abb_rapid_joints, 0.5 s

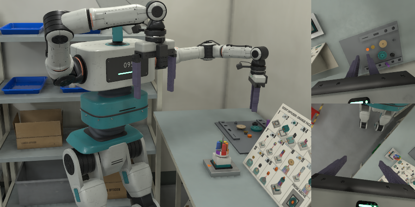R joints 133 22 -104 85 -51 98 -120, 431 -92 1166, 0 0 -100, 0 100 0, 128. L joints 101 93 -95 93 91 -96 50, 351 569 950, 0 -2 -100, -76 64 -1, 28. Torso joints 353. Base. Camera 1350 -830 1514, -74 60 -31, 62 78 1
T_ROB_R: MoveAbsJ [132.7,22.4,-103.9,84.7,-51.4,97.5,-120.0], vmax, fine, tool0;
T_ROB_R: g_MoveTo 128.0;
T_ROB_L: MoveAbsJ [101.2,93.2,-94.9,93.0,90.6,-96.3,49.7], vmax, fine, tool0;
T_ROB_L: g_MoveTo 27.8;
Set_torso [352.6];
Set_base [0.0,0.0,0.0];

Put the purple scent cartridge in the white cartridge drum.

T_ROB_L: MoveAbsJ [95.6,91.9,-94.5,64.4,89.7,-90.7,31.1], vmax, fine, tool0;
